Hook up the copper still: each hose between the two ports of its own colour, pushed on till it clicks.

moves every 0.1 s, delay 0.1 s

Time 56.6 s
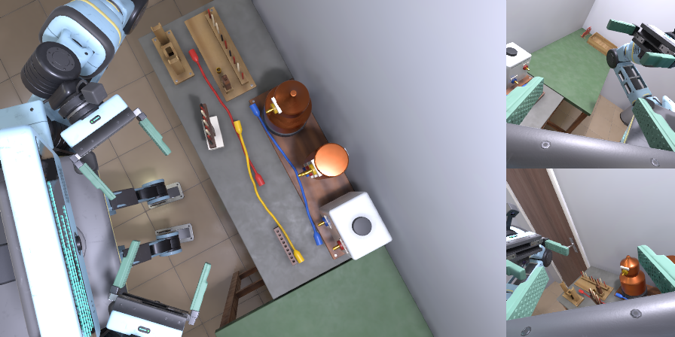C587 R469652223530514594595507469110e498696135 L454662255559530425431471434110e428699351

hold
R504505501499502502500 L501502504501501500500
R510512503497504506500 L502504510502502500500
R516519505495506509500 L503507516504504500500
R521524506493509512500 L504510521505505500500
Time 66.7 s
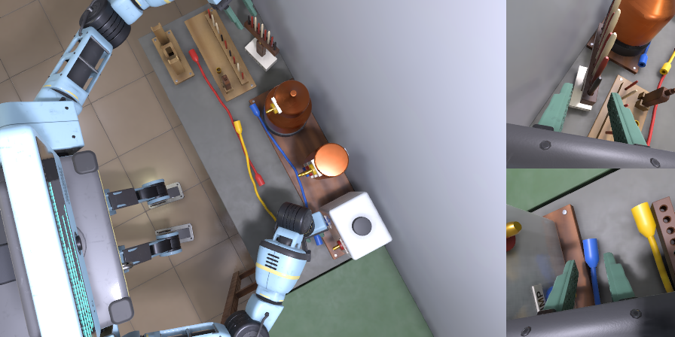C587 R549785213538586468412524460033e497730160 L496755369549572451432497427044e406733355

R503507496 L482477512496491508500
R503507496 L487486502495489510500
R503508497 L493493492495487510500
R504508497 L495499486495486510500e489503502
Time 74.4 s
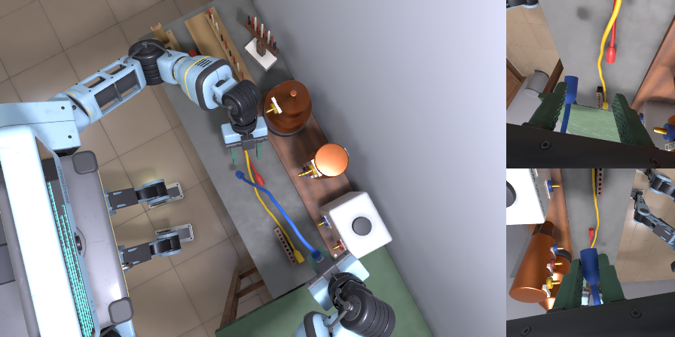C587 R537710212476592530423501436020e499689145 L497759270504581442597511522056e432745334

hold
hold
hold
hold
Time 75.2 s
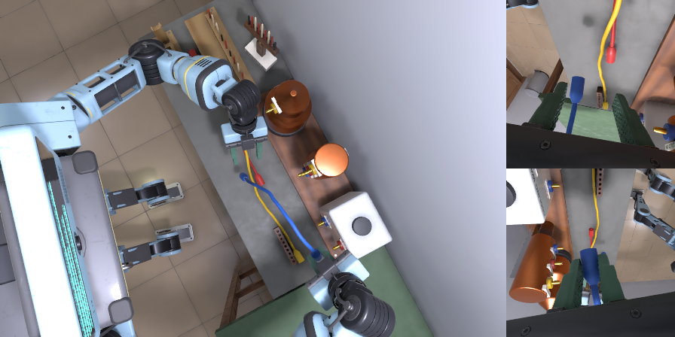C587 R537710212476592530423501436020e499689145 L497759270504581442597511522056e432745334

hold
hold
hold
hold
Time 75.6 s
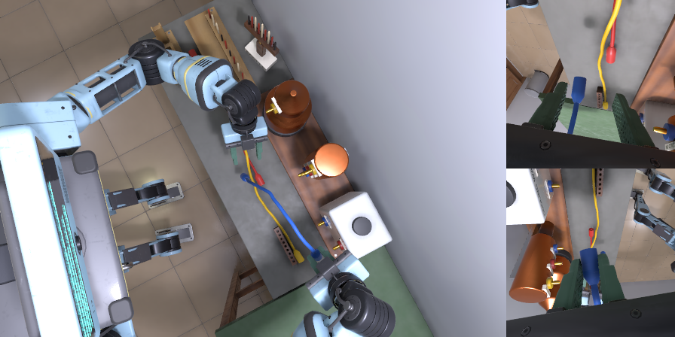C587 R537710212476592530423501436020e500689145 L497759270504581442597511522056e432745334

hold
hold
hold
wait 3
L498501489500500503486
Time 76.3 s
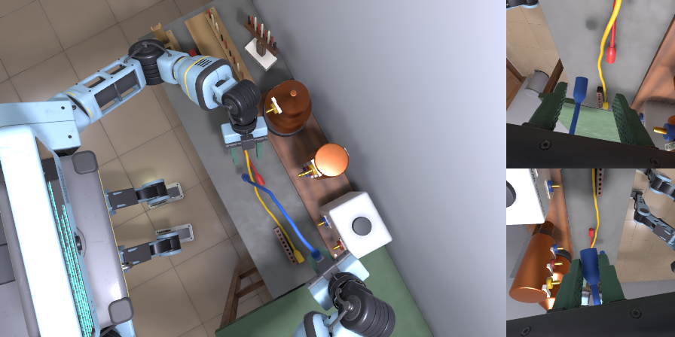C587 R537710212476592530423501436020e499689145 L497759270504581442597511522056e432745334

L497502478500500505500
L498508476501500504500
L499514479
L499517484
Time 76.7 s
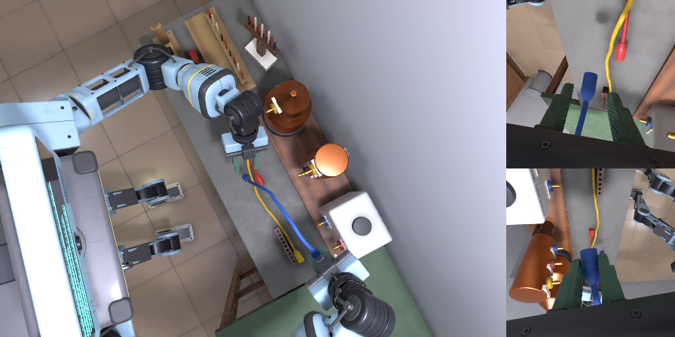C587 R537710212476592530423501436020e499689145 L496761262500582442596516522042e436746331

L499516487
L500511492
L500506496
L500502499
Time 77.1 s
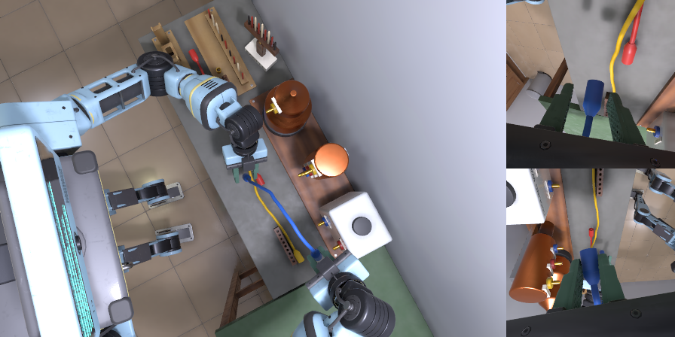C587 R537710212476592530423501436020e499689145 L496767257500582442596516523042e436749328

hold
L500500500500500500460
L500500500500500500460
L500500500500500500462
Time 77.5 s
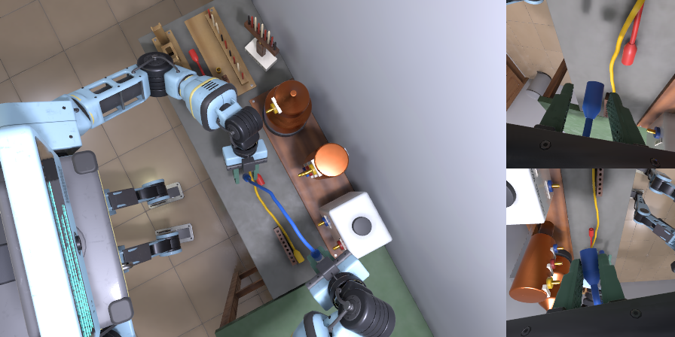C587 R537710212476592530423501436020e499689145 L496768256500582442596516523038e436749327

hold
hold
hold
R500505500499497498500 L502500500503503498500
R500510500499493494500 L505500500506506496500
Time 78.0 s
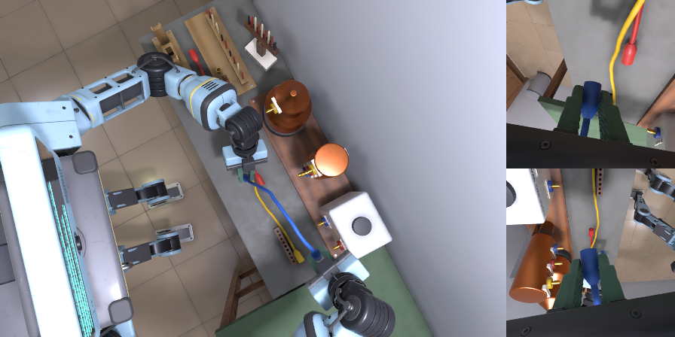C587 R537710212476592530423501436020e499689145 L496768256500582442596516523020e436749327

R501516500499490491500 L508499499509508494500
R501519500498488490500 L509499499511509492500
R501520500497488489500 L509499499511510492500
R501520500498488488500 L510499499511511492500
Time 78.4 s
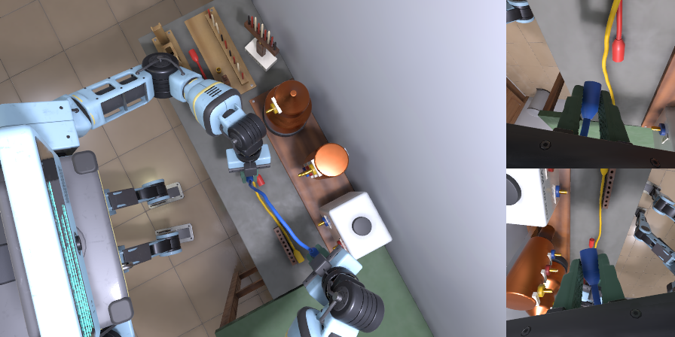C587 R537717212484595525434508425020e500691143 L499768256502588453599505513020e441745325

R501521500498487488500 L510499499512511491500
R501521500498487488500 L510499499512510491500
R501520500498487488500 L511499499512510491500
R501520500498487489500 L511499499512510491500
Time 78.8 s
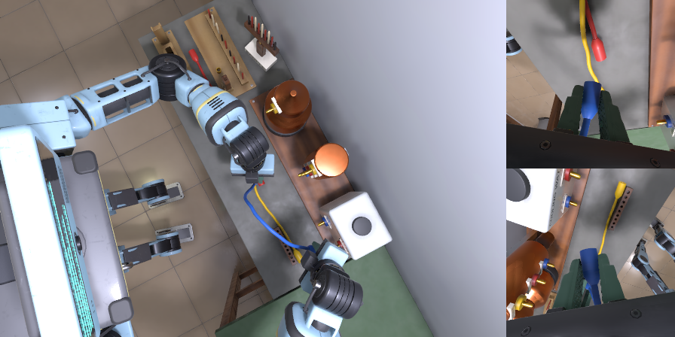C587 R538726212497598520452516414020e499695139 L503767256507595469600491496020e447740322

R502519501497488489500 L510498499512511492500
R501520501497488488500 L510498499512511492500
R501520501498487488500 L511498499512510491500
R501520501498487488500 L511498499512510491500
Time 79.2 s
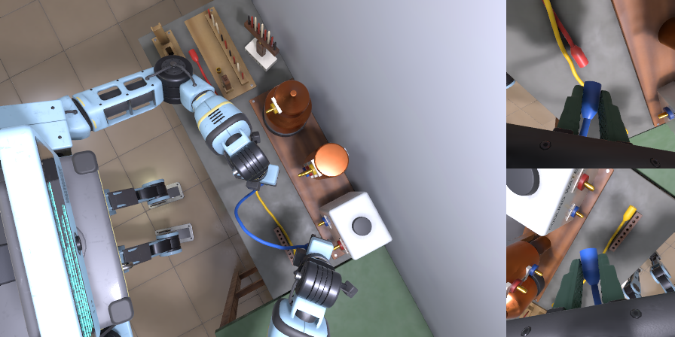C587 R538735213511598516473519405020e499698136 L508767255516598484595481476020e451735319

R501519501498487488500 L511497498512510492500
R501519501498487488500 L511498498512510492500
R501519501498488489500 L511498499511511491500
R501520501497488489500 L511497498511511491500
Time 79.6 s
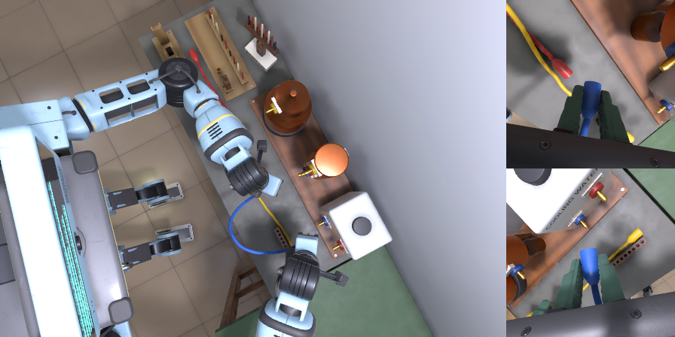C587 R539744213526595517497519402020e498702132 L513766255527596499587475458020e455731316

R502519502497488488500 L511497498512510492500
R502520502498487488500e497506492 L512497498512510492500
R501521502498487488500 L512497498511511491500
R500524502498488488500 L512496498511511491500
